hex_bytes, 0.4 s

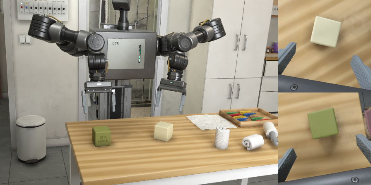R -145 441 1299, 12 94 -33, -95 1 -32, 110. L 156 437 1379, -15 94 -31, -90 0 43, 100. Camera 1403, 1 26 96, 100 -5 0

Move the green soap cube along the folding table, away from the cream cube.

7F38017AE80080080000880080080080080080017B
